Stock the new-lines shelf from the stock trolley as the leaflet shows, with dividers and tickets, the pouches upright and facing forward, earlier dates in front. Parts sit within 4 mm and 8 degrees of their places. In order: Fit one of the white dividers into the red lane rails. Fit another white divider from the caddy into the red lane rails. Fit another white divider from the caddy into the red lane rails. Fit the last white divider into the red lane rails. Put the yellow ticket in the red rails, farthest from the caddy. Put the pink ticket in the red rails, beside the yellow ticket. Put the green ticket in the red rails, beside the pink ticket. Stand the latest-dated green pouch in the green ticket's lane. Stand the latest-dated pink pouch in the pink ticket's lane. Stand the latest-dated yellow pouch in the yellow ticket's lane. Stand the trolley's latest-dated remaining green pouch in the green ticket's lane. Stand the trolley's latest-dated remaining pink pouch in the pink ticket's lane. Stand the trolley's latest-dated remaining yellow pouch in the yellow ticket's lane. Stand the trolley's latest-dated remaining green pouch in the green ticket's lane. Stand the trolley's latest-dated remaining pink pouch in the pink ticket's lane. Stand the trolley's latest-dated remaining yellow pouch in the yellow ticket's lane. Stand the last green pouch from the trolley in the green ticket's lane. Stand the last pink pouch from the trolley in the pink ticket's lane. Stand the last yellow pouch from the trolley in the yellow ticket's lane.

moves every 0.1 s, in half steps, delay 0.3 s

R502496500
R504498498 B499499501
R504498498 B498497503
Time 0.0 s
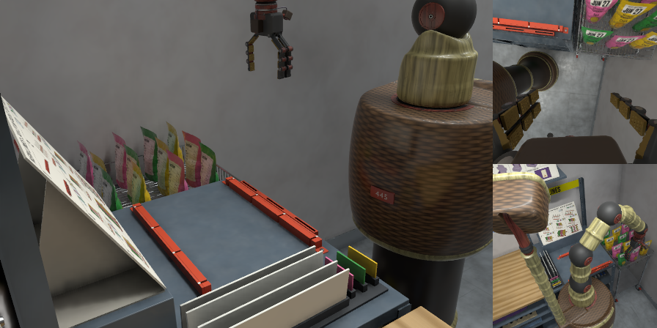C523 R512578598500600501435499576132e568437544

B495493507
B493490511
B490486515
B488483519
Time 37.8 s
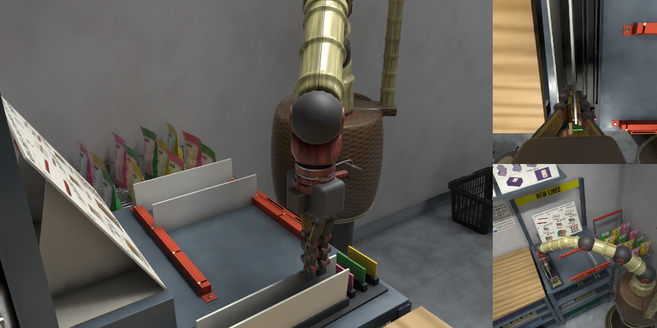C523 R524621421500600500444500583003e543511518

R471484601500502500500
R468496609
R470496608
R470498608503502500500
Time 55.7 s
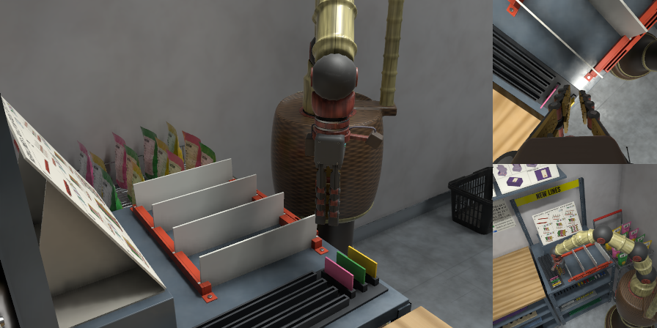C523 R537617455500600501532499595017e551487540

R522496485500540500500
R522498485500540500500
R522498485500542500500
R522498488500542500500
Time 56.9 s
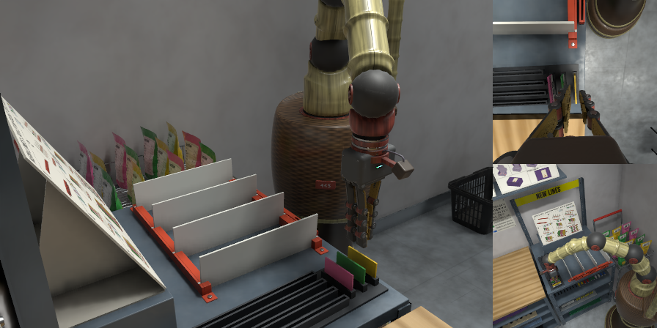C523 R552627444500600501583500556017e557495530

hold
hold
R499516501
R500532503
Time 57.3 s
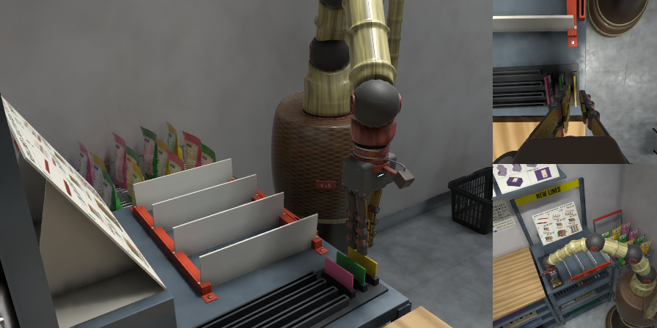C523 R552627444500600500583500556017e557495531

R500542506
R500536503
R498522504
hold
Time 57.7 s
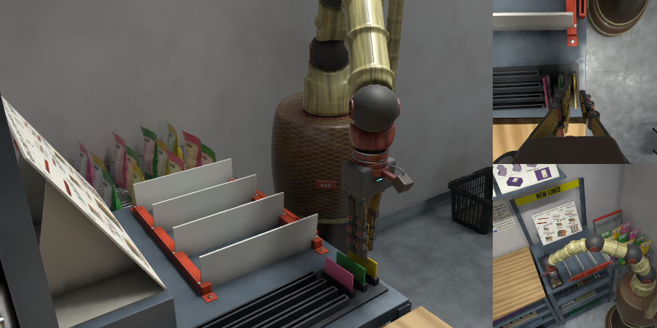C523 R552633444500600500583500556017e557498528

R499494501
R499496501500500500483
hold
hold
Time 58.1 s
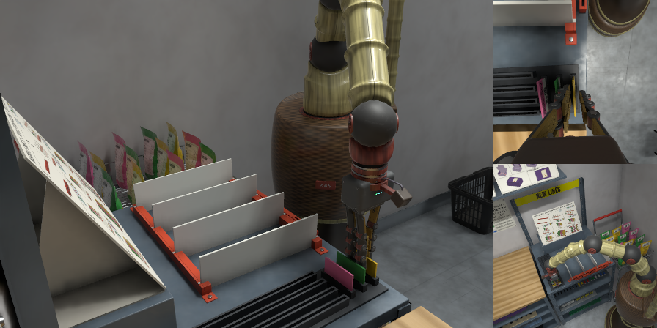C523 R552636445500600500583500556017e557500527

hold
hold
hold
hold
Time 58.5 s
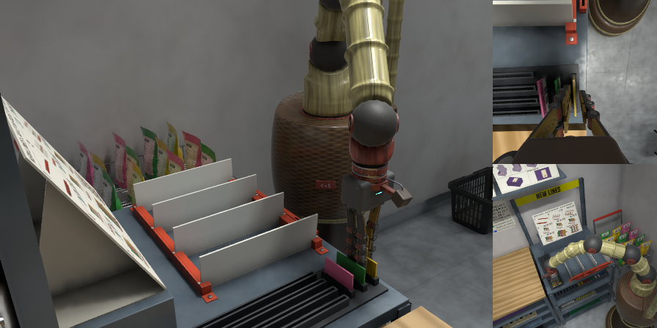C523 R552636444500600500583500556017e557500527

hold
hold
hold
R500492503
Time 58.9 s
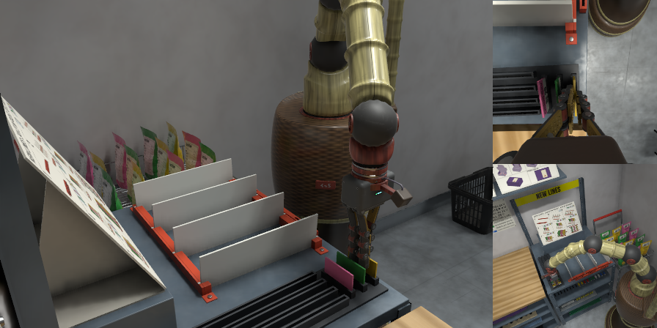C523 R552636444500600500583500556003e557500527

R498470504
R498444504
R497412506
R494400514
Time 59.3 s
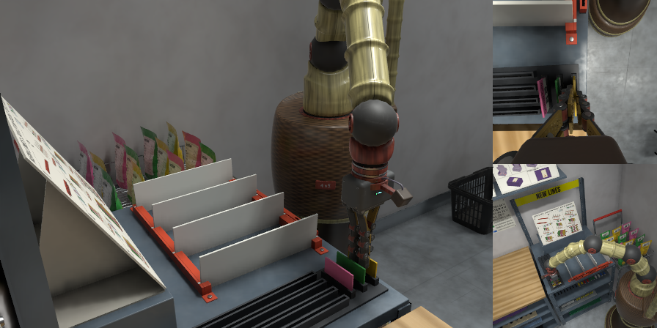C523 R552635445500600500583500556003e557499528

R479408536
R462434565
R449464589503500500500
R444484599
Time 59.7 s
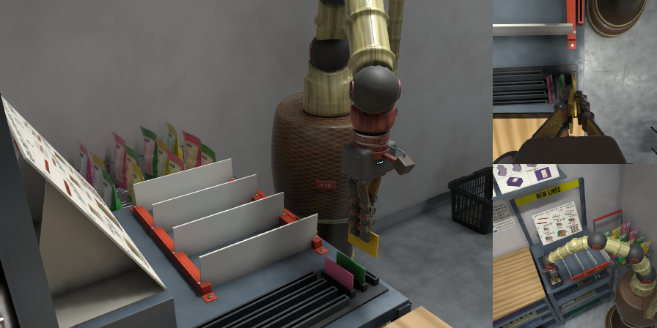C523 R550615449500600500583500556003e557489536

R443498603504502502500
R441500601
R441498601504502502500
R441498601506500503500
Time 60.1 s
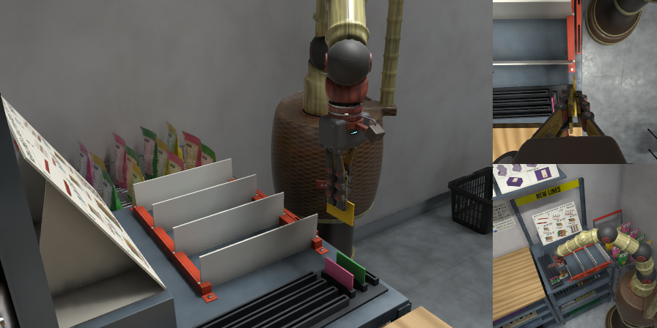C523 R540612466500600500583500555003e552479549

R443498603
R443498603504502502500
R441498601503502503500
R441498601
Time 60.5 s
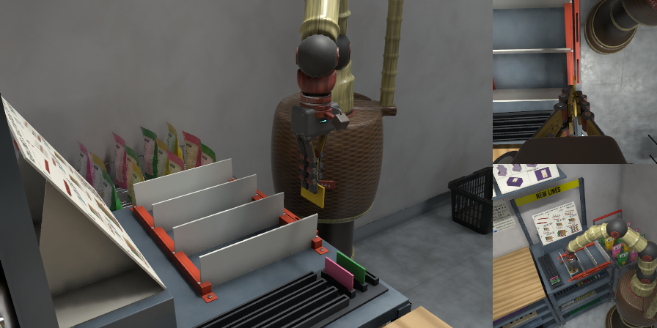C523 R529613486499600502584500555003e549473561

R443498603506500503500
R443498603
R443500603506502503500
R441498601
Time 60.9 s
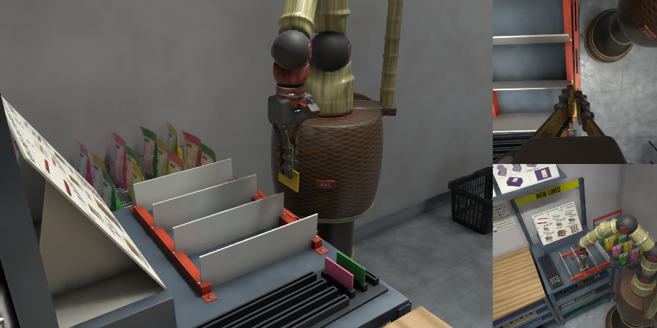C523 R517612506498600503584500554003e546469574

R443498600
R443500600503500503500
R447514593504500504500
R455530581
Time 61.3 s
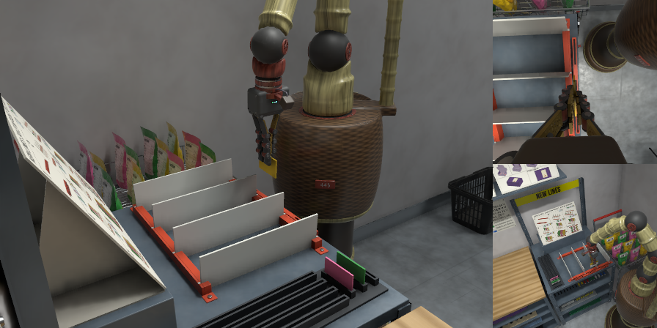C523 R504613529497600505585500553003e545466584

R473552553
R485564525
R497566508501500501500
R499554501
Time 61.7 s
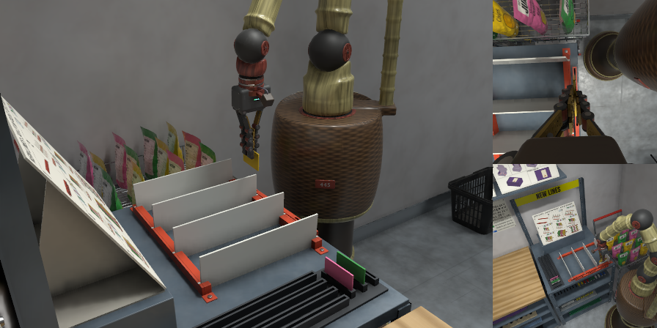C523 R497620543496600506585500553003e541467588

R500530503
R501510504
hold
hold
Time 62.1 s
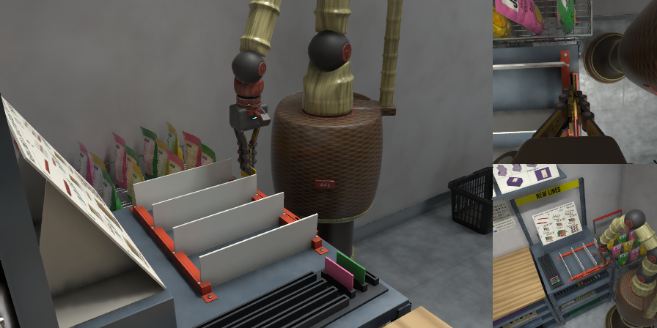C523 R496630543496600507585500553003e535472581

hold
hold
hold
R501496499
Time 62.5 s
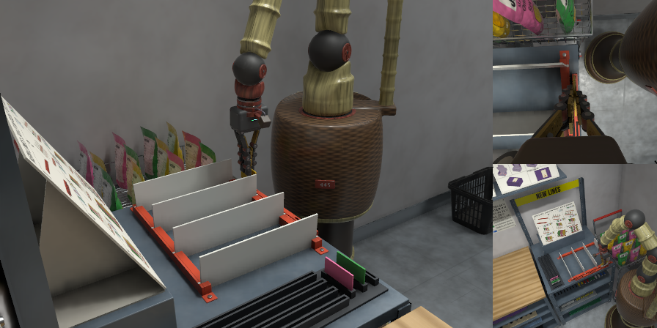C523 R496630543496600506585500553003e535472581

hold
hold
hold
R504500504
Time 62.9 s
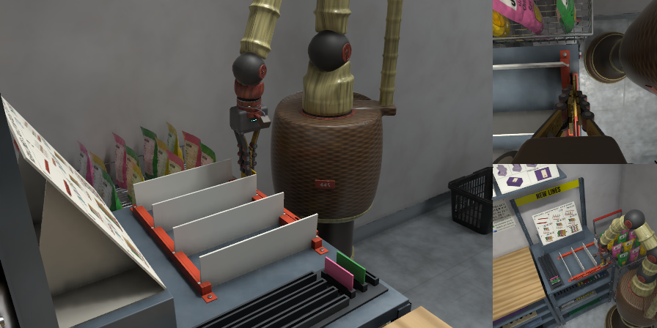C523 R496630543496600507585500553003e535472581

R505502506
R504504504
R503502503
R501504501
R501504501
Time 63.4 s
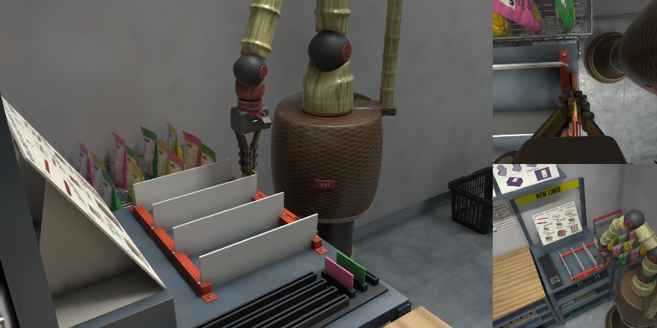C523 R497631543496600506585500553003e535472581

R501504501
R501502501
R503502500
R504502499
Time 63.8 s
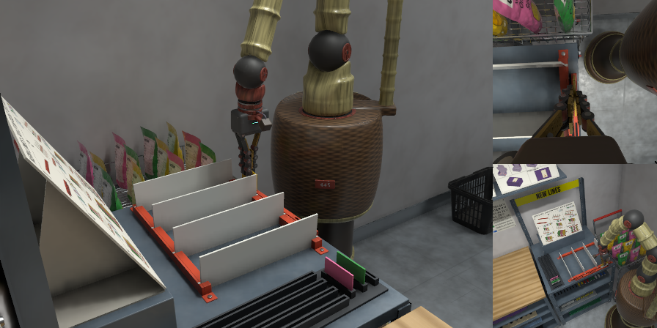C523 R497632543496600507585500553003e534473580

R503504500497500497500
R501508504495500494500
R500514506490500493500
R498514507490500493500
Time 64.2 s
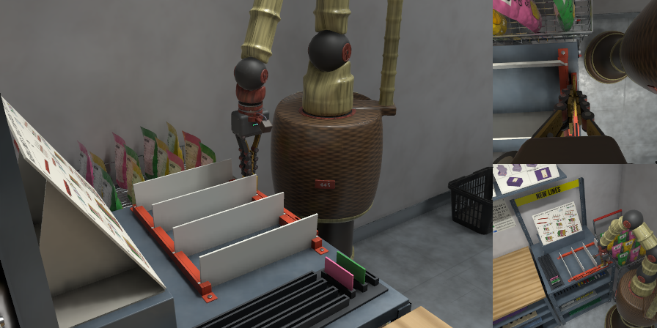C523 R497633543496600506585500553003e534473579

R500508506
R501500504497500500500
hold
hold
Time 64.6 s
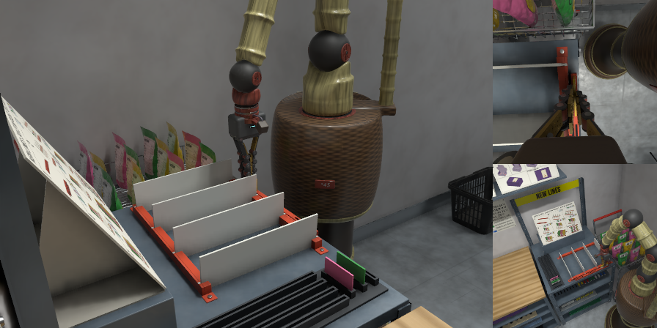C523 R496636544501600501585499553003e531474580

hold
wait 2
R503498503
hold
hold
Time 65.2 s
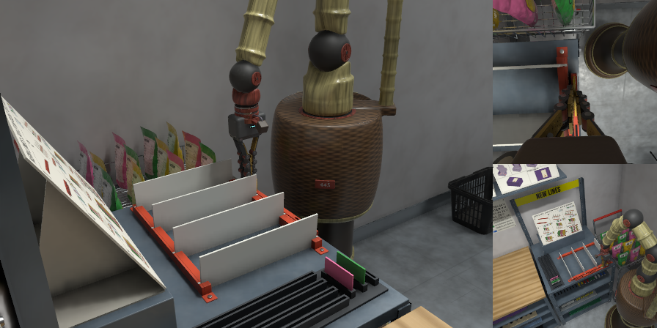C523 R497636544500600500585500553003e531474580

R503498503500500500511
hold
hold
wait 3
R501482501
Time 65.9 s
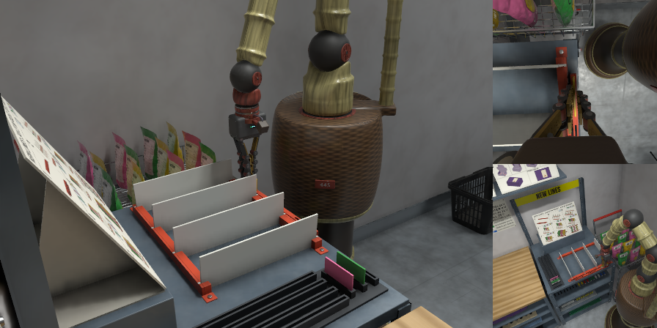C523 R497636544500600500585500553016e531474580

R501458501
R503430497
R507408490
R518414467
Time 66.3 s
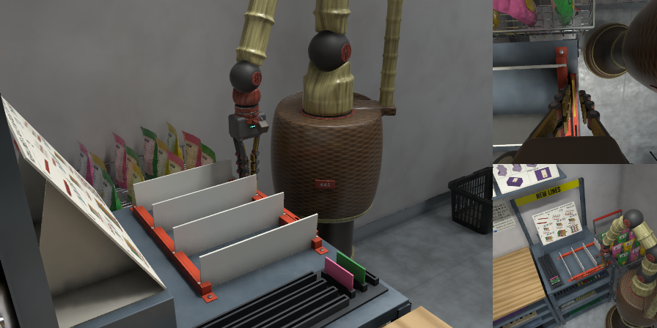C523 R497633544500600500585500553017e533472582

R529444432
R539478404
R542496392
R542498390500498497500
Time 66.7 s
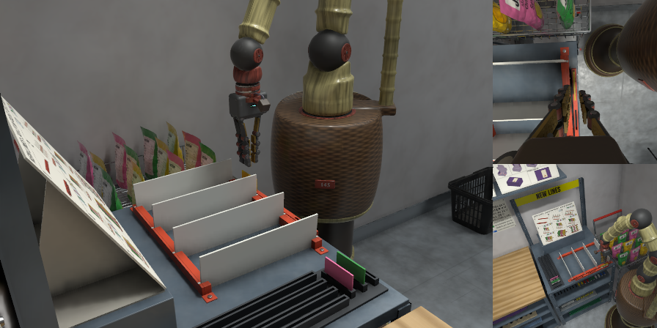C523 R500618538499600500585501553017e542466588

R543498394
R544496395
R544498395
R545496393497498500500
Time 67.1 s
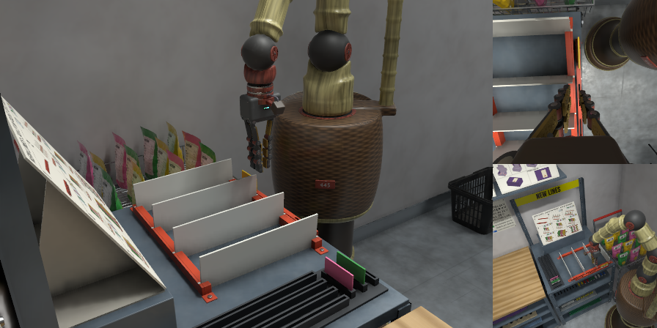C523 R507617518500600501585499553017e542469576

R542498392
R542498392
R542498392
R543498394
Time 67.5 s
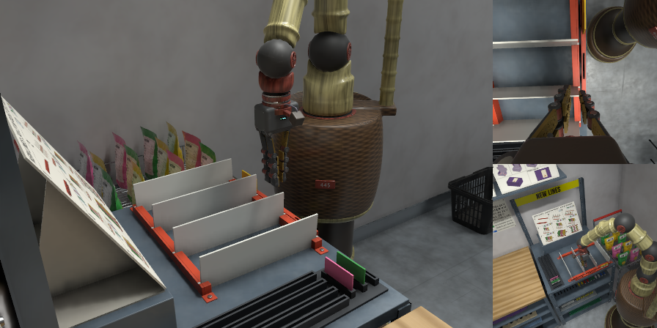C523 R517617494500600501584500554017e543474563

R543498394497498500500
R543498394
R543498394
R542496395
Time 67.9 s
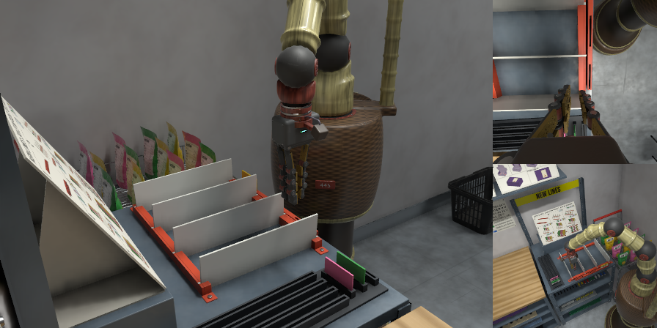C523 R524617474500600501584500554017e545480550

R542496395
R539506401499498499500
R534520411
R525536436
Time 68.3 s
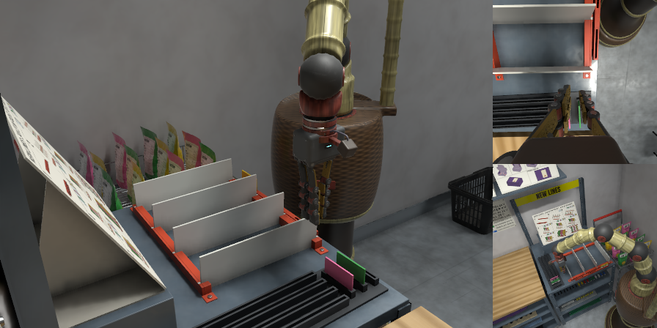C523 R534617450500600501584500555017e549489537

R514546468
R503540494
hold
R496500504
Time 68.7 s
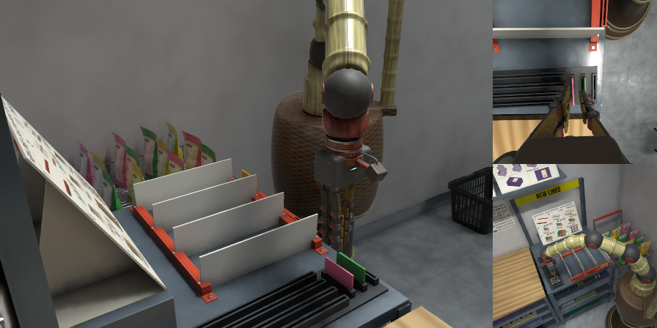C523 R539623436500600502583499556017e551500526

R497496503497500500500
hold
hold
hold
